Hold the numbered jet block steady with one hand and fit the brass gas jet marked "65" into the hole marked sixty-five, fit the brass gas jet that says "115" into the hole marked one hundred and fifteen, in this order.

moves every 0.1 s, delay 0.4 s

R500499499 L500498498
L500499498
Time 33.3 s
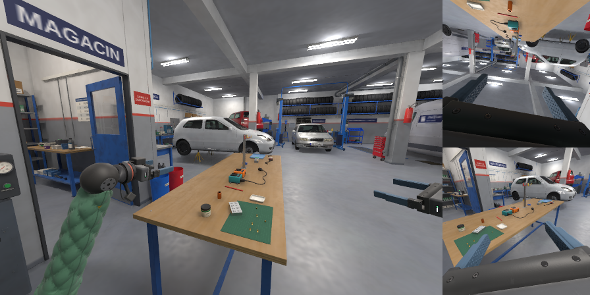C508 R640550371465507593591480536110e670637233 L439540403544507589411489545110e372651332

hold
Re498499500 L500499499e503501497
R500499498e497498498 Le504501495
Re496497497 Le505501493
Re496497497 Le505501492
Re495496497 Le505500490
Re495496496 Le506500489
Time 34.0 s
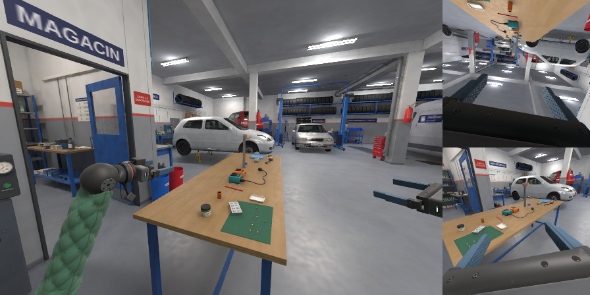C508 R640552371465507593591480536110e669637232 L439541403544507589411489545110e373652330

Re495494495 Le507500488
Re495493494 Le508499486
Re494493494 Le508499484
Re493492493 Le509498483
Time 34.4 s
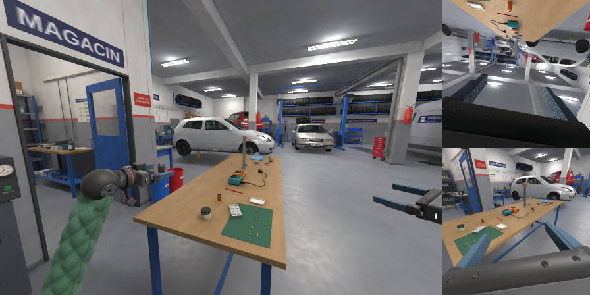C508 R640556371465507593591480536110e668640230 L439545403544507589411489545110e374656327

R500500499e493491493 Le509498481
Re493490493 Le509497480
Re493490493 Le509496480
Re493490493 Le509495480
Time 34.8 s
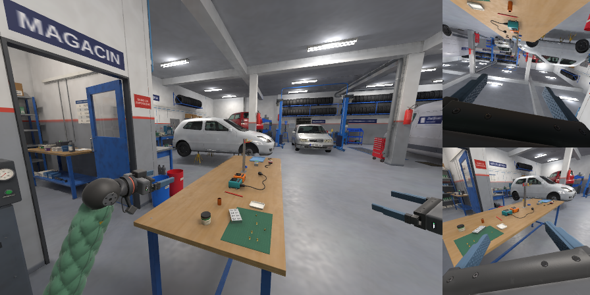C508 R640563371465507593591480536110e667643227 L439552403544507589411489545110e377663321

Re493489493 Le510495479
Re493489493 Le510494479
Re493489494 Le509493480
Re493489494 Le508492480
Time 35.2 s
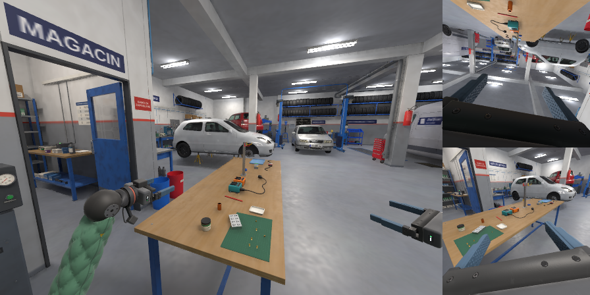C508 R640572371465507593591480536110e664648223 L439561403544507589411489545110e380671312

Re492489494 L500499499e509492479
Re492489494 Le509491479
Re493488494 Le509490480
Re493488494 Le508489480
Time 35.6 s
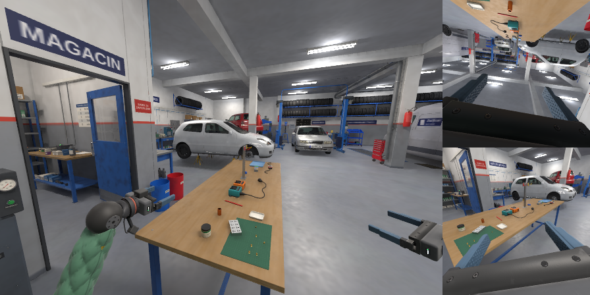C508 R640583371465507593591480536110e660652217 L439572403544507589411489545110e385677300

Re493488495 Le508489480
R500498499e493488496 Le507489482
Re494490497 Le507490485
Re495491498 Le506491488
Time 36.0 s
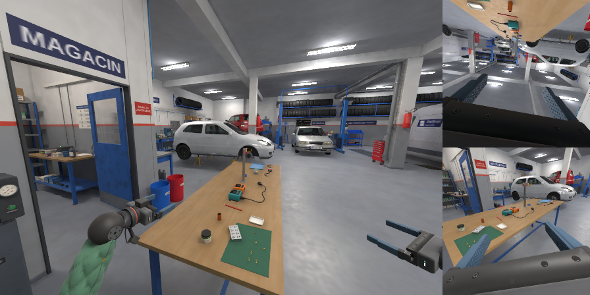C508 R640592371465507593591480536110e657656214 L439581403544507589411489545110e388682291

R499498499e495492498 L499498499e505492491
Re496494499 Le504493492
Re496495500 Le503494494
hold
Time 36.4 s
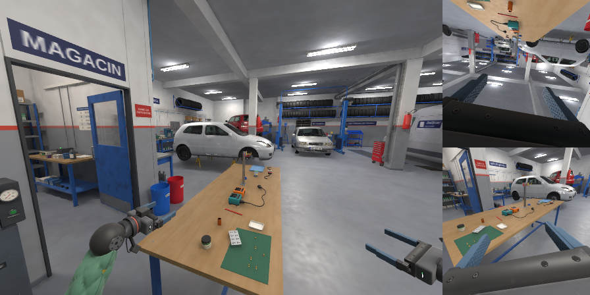C508 R640600371465507593591481536110e655659211 L439590403544507589411489545110e390686283

Re498497502 Le503496499
hold
hold
hold
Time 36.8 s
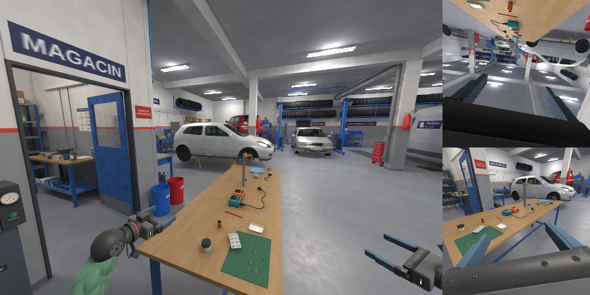C508 R640605371465507593591480536110e653662210 L439594403544507589411489545110e391688279

hold
hold
R493501501499499499460 L503500501500502501466
R484506504497499499460 L508504504501505503500
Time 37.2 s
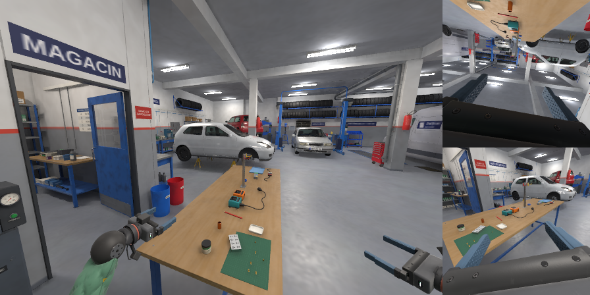C508 R640606371465507593591481536110e653662209 L439595403544507589411489545110e392688278

R472513508494498498460 L513508508501510506500
R463518512492497497460 L518512511501513508500
R457521514491496496460 L520514513501515509500
R454524515490496496462 L522514514501516509500
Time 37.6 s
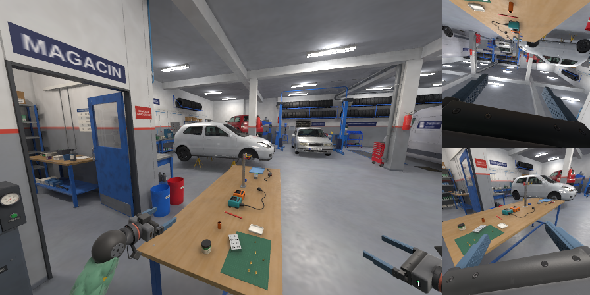C508 R637607372464509593591481537106e653662211 L441596404547508588413487548086e390687279

R453523515489496495500 L523514514501516510500
R453524514489496496500 L524515513500516510500
R455523513490496496500e488504532 L523514512500516510500
R454524513490495496500e486505534 L523514512501516510500
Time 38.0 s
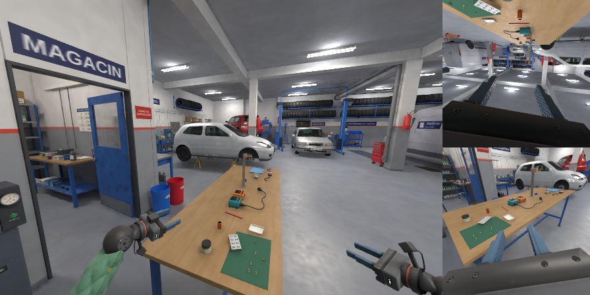C508 R622615377461521589588481543034e653662216 L449601409561513578425477562076e380681281

R454524513489495496500e486503535 L523514512501516510500
R455523513489496496500 L523515512501517510500
R455523513490496495500 L522514512501517510500
R455523513490496495500 L522514511501516510500
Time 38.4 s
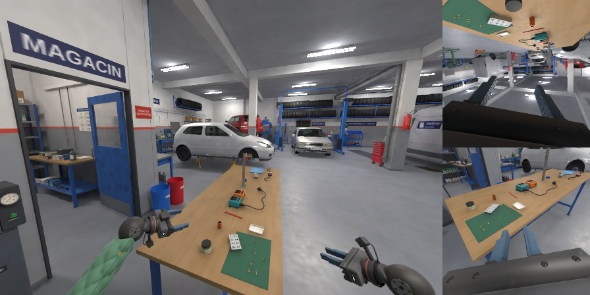C508 R602626384457537582584483551028e649664228 L459608415575522562446467577076e368671291

R455523513489496496500 L522514511501516510500
R455523513489496496500 L521514512501516510500
R455523513490496496500 L521514512501516510500e511484540
R455522512490495496500 L520514512501515510500e516487539
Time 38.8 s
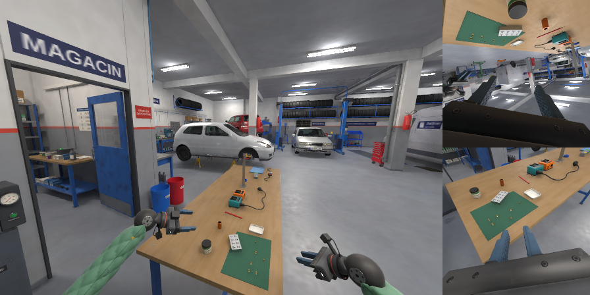C508 R580639391455554571579487560028e642665245 L470617422584535541475459588076e362658308

R456522512490496496500 L520514511501515510500
R456522512490496496500e470498537 L520514511501516510500
R459521511491496496500e470498535 L520514512501515510500
R462518510491496496500e472496533 L520513512501515510500
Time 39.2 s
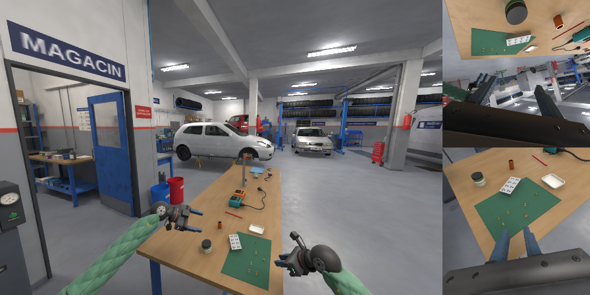C508 R560650397455567558574492567028e633664260 L479624428586547521502456590076e365650323

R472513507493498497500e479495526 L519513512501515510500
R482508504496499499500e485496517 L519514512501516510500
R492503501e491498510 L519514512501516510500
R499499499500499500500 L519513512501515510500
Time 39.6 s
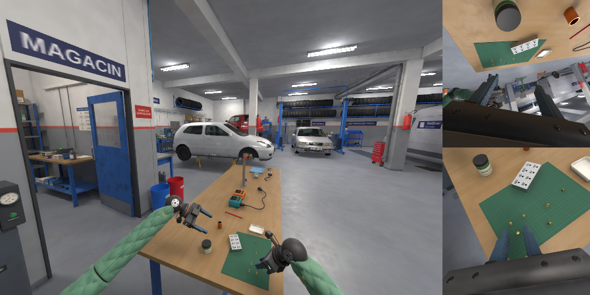C508 R542660403456578545570498572028e621663274 L488631433580559501530457585076e374645338

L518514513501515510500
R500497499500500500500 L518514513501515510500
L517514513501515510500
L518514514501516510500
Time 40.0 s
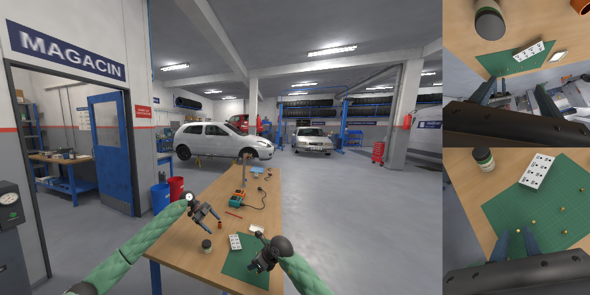C508 R537663404456580542569500572028e618663277 L495637438571569486552462576076e383641348

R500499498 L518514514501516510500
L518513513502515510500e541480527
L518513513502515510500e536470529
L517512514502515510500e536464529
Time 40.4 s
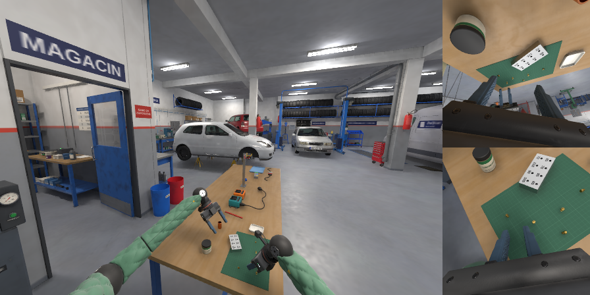C508 R536662404456580541569500572028e618662278 L503645445555579472574471561076e397636360

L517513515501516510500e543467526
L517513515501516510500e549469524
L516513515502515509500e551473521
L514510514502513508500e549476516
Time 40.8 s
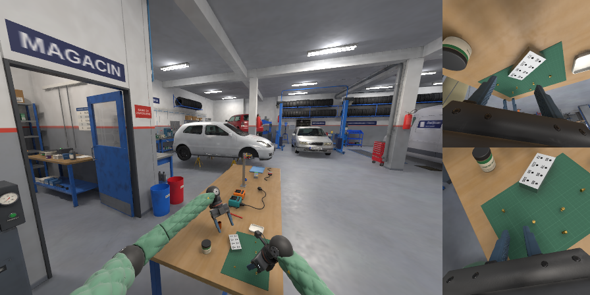C508 R536663404456580541569500572028e618663277 L511652452532586461591483538076e415623374

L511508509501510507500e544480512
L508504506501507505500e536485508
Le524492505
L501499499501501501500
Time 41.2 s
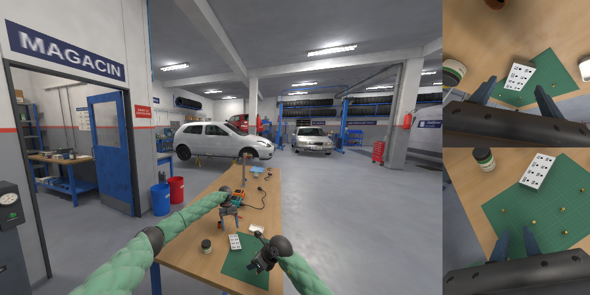C508 R536663404456580541569500573028e617663277 L518659459511590457599496517076e432611382

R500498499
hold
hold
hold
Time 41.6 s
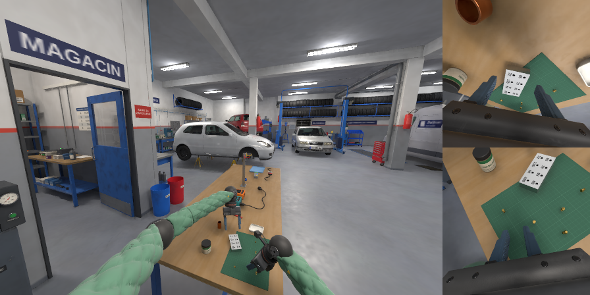C508 R535662404456580541569500572028e617663277 L519660461504590457599500510076e437607384

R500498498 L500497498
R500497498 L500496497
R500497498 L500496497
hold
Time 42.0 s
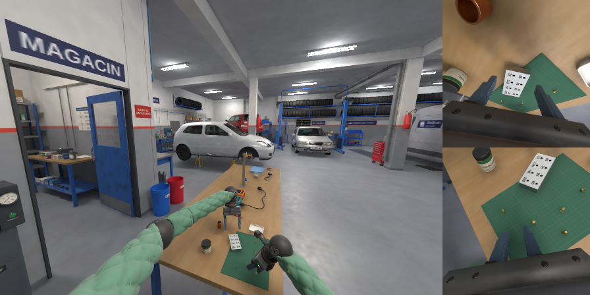C508 R536662404456580541569500572028e617662277 L520660461504590458599501510076e437607384

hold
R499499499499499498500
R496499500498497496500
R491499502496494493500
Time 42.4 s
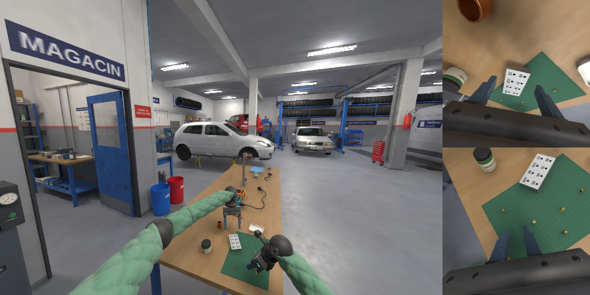C508 R536662404456580541569500573028e617662277 L520660460504590458599500510076e437607384

R487499503495492490500
R486499504494491488500
R485499504493490487500 L500498498
R485499504493489486500
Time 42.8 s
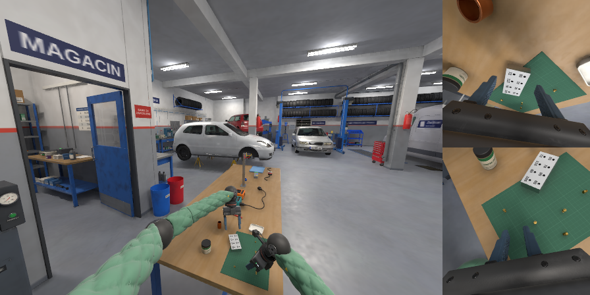C508 R533662404459584537565499576028e616659282 L520660460504590458599501510076e437607385

R486499503493490487500
R486498503493490487500e477475532
R485498504493490487500e474475532 L501498498
R485498504493490487500e474475531
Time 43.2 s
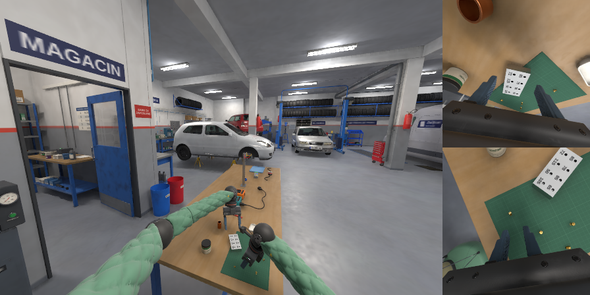C508 R527663406472593523553495585028e612649295 L520660460504590457599501510076e437607384

R486498504493490487500
R487497504493491488500
R488496504494491489500e477469526
R491497502496493491500e484471521
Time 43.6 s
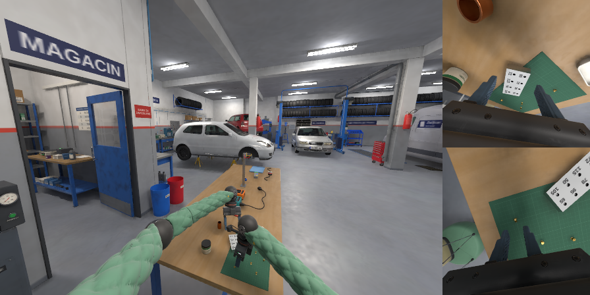C508 R520663409488599509538496592028e604638308 L520660460504590458599501510076e437607384

R495497501498496494500e489478516
Re492489509
hold
R501499499500500500500
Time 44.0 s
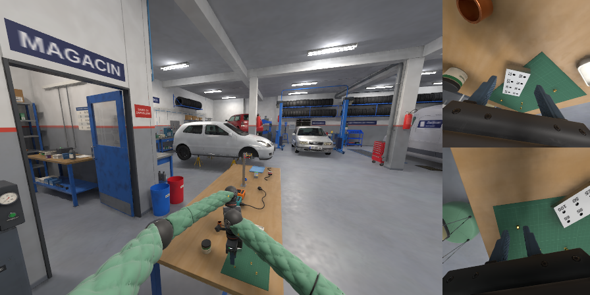C508 R516663410503600500526499596028e598630315 L520660460504590457599500510076e437607384

hold
R500500499500500500491 L500499498
R500505498 L501505497
R501512498 L501512495501500499500
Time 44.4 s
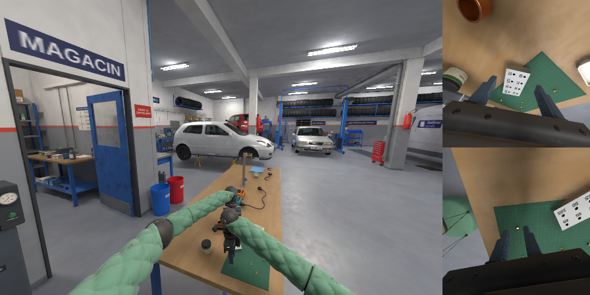C508 R515663411507600499524500597028e596624319 L520660460504590458599501510076e437607384

R503519499499500500500 L502519493
R503520499 L501522493
R502515499 L502518494
R501507499 L501509497
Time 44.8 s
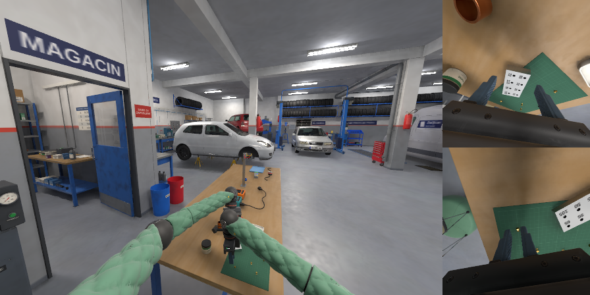C508 R515665411507600499524500597019e596624319 L520662459504591458599500510076e437608384

R500502498 L500504497
hold
hold
L501497499500500500460
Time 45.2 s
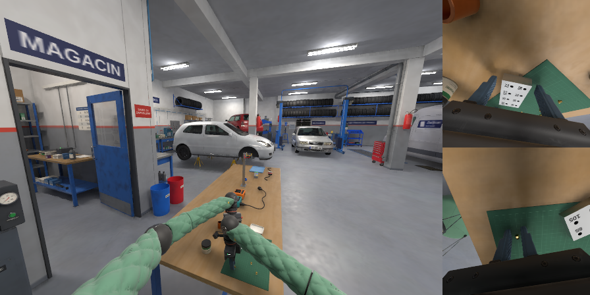C508 R516673411507600497524501597019e596627317 L521671457505591458599500510076e436612382

L501498499500500500460
L501498498501500500460
L500498498501500500460
L500498499500500500460
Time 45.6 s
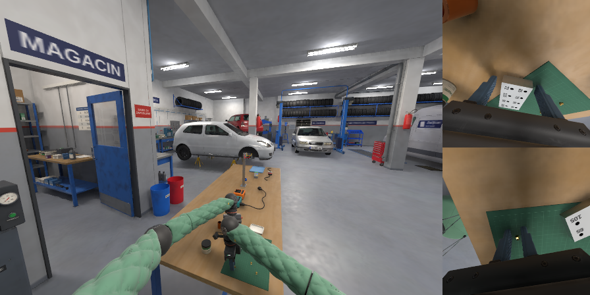C508 R516673411507600498524500597019e596627318 L521671458505591458599500510076e436612382

L500498499500500500490
L500498498500500500490
L500498498500500500490
hold
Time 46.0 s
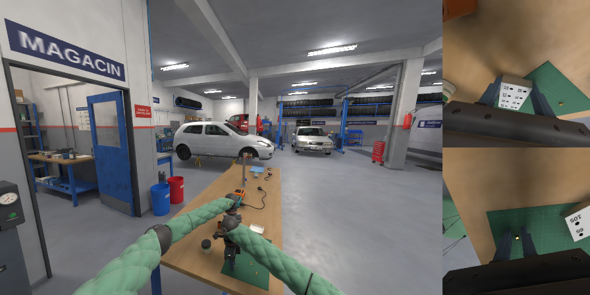C508 R516673411507600498524500597019e596627317 L521672457505591459599500510056e436612382

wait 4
R501498498
hold
hold
R500498499500500500497
R500498499500500500496
R500498499500500500497
hold
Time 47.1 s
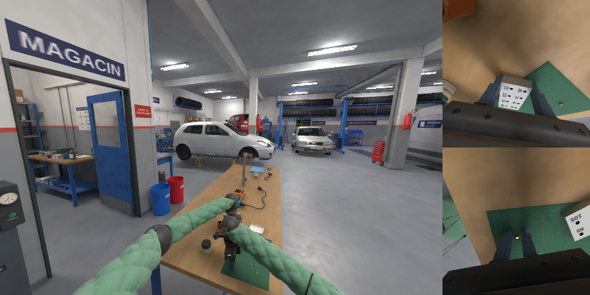C508 R516673411507600498524501597019e596627317 L520672457505591458599500510056e436612382

R500498498501500500497
hold
R501499498500500500497
hold
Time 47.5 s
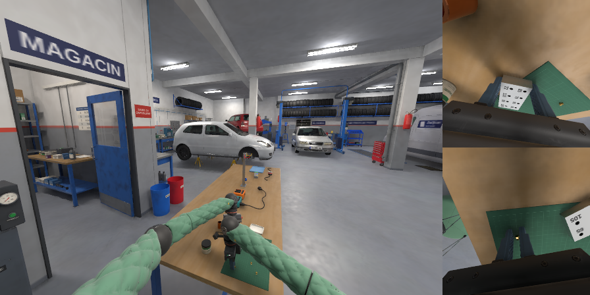C508 R516673411507600497524501597013e596627317 L520672457505591458599500510056e436612382

R500498499
hold
hold
R501499499500500500496
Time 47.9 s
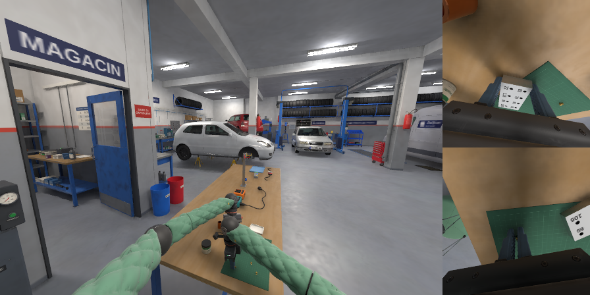C508 R516673411507600498524500597007e596627317 L520672457505591459599500510056e436612382

R501498499500500500497
R500497498
R500490498
R501482499501500501500
R503477503502501504500e499497502
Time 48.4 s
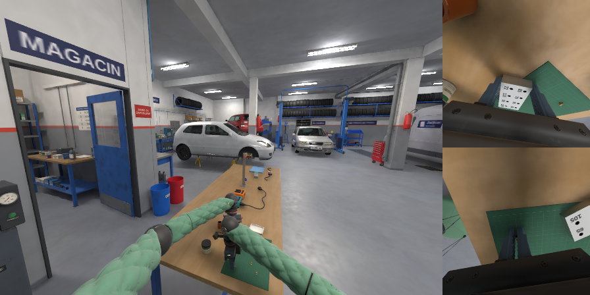C508 R516673411507600498524500597006e596627317 L520672457505591458599500510056e436612382

R504477506503502507500
R503483508505504511500
R502491508507505514500
R503496509509505516500
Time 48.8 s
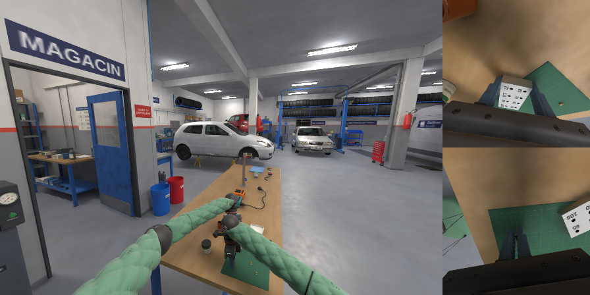C508 R516670411507600498524500597006e597626318 L521672457505591458599500510056e436612382

R503497509509505516500
R503497510508506516500
R503498510508505516500e501523484
R504498511509505516500
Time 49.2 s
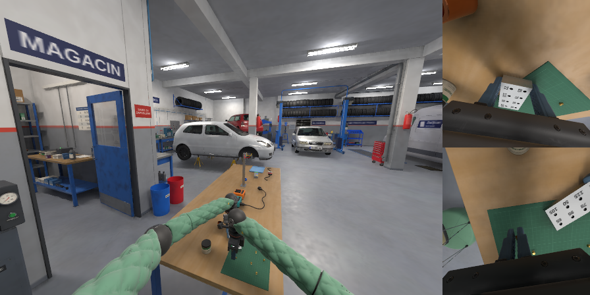C508 R517663415489599507530497595006e603631313 L520672457505591458599500510056e436612382

R505498511509505516500
R505497511509505516500
R505497511508506516500
R505496511508506517500
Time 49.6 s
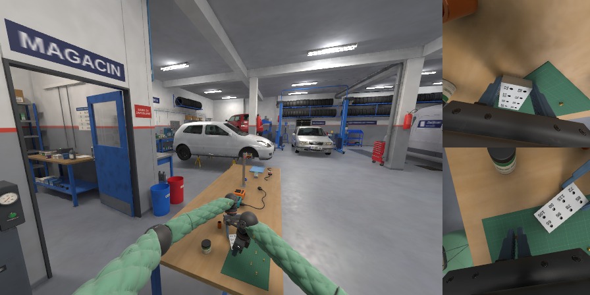C508 R518662420469593519538494592006e606638307 L520672457505591458599500510056e436612382

R504495510509505516500
R505496510509505516500
R506496511509505516500e486523485
R506495510509505516500
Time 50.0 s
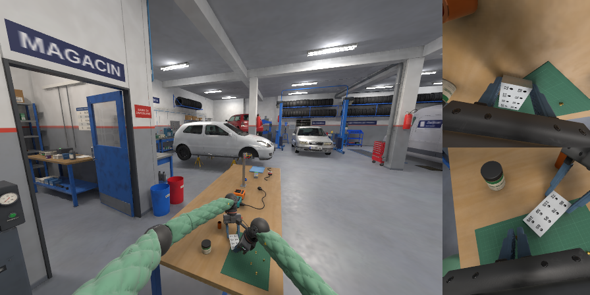C508 R520662426448578535548493587006e608650297 L520672458505591459599500510056e436612382

R505495509509506516500
R505496509509506517500
R505497508508505516500
R506500508507504513500
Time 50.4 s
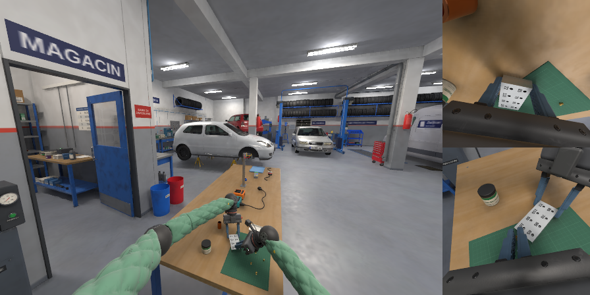C508 R522661431436561547555494583006e606657291 L520672458505591459599500510056e436612382

R506502507505503509500
R503506504503502505500
R501507501
R500505499
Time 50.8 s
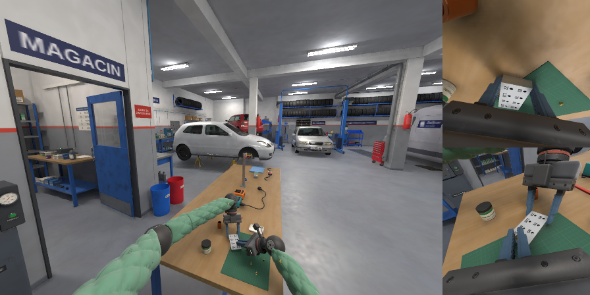C508 R525660435428538558563498578006e600666284 L520672458505591459599500510056e436612382

hold
hold
hold
R500499499
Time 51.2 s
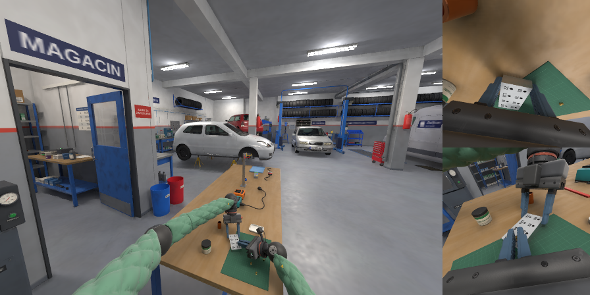C508 R526663438427529562565500576006e596669282 L520672458505591459599500510056e436612382

R500501499
R500502499
R501501499
R500500499
R500500499
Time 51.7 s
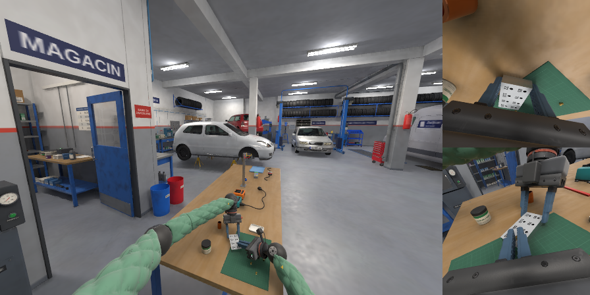C508 R526664438427529562565500576006e596670282 L520672458505591459599500510056e436612382

R499501499
R500500499
R501500498
hold
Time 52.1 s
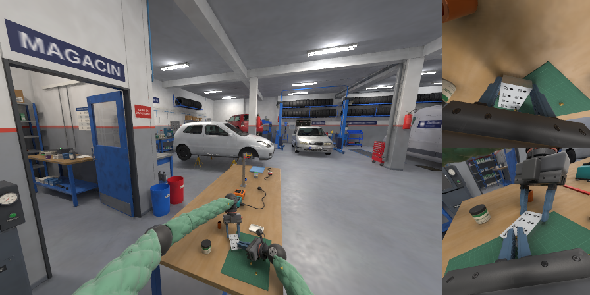C508 R526665438427529562565500576006e596670282 L520672458505591459599500510056e436612382

R501500498
R501500498
hold
hold
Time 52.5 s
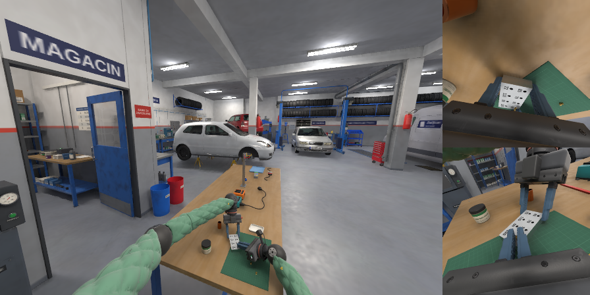C508 R526666438427529562565500576006e595670282 L520672458505591458599500510056e436612382

hold
hold
R500498498500500500500 L500498498
hold
hold
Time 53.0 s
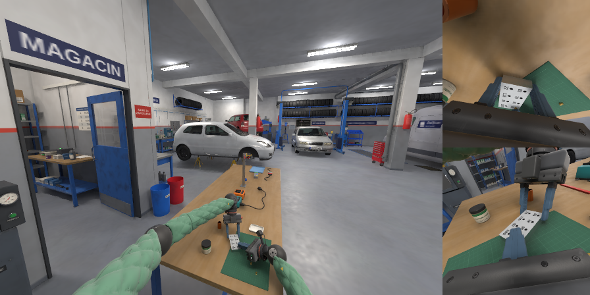C508 R526666438427529562565500576000e595670282 L520672458505591458599500510056e436612383

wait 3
R501500499
hold
hold
R500496498
R500492498
R502485497
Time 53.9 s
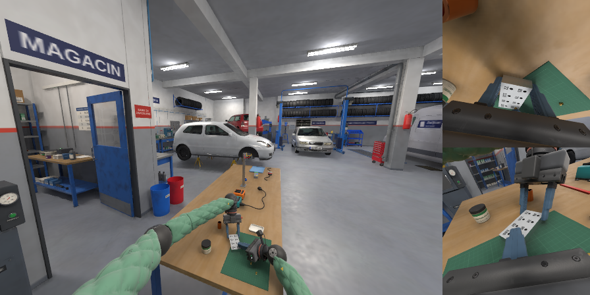C508 R526666438427529562565500576000e595670281 L520672458505591458599500511056e436613382

R505482496499501500528
R509485495496504500500
R511490494493507499500
R511496495489509499500
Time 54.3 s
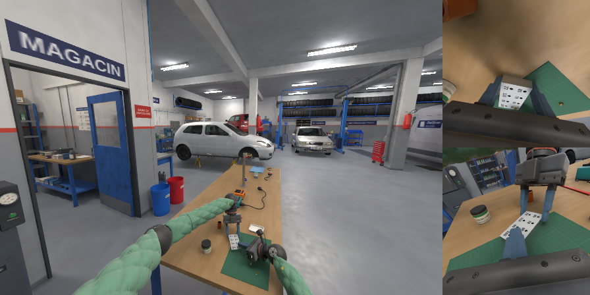C508 R526664438427529562565500576000e596670281 L520672458505591458599500510056e436612382

R510498496487511499500
R509500497486512499500
R509500497486513499500e493497507
R510500496486513499500e492498508
